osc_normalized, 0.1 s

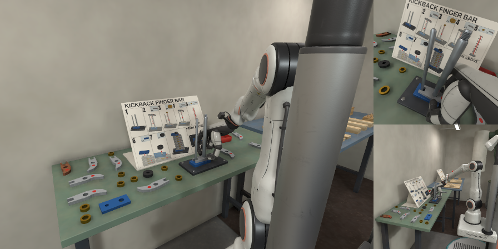R 498 -150 32, -4 33 -94, 100 3 -4, 22, tips 24 35 155, 25 94 156, 9 63 91, -14 60 81, -31 58 73. Base. Camera -156 380 451, 79 -53 -30, -55 -84 2

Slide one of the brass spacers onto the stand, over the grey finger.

[0.000, -0.004, 0.162, 0.000, 0.000, 0.000, 0.64, 0.000, 0.000, 0.000, -0.002, -0.006, 0.002, 0.000, 0.001, 0.011, 0.001, 0.006, 0.027, 0.007, -0.011, 0.013, 0.000, 0.000, 0.000]
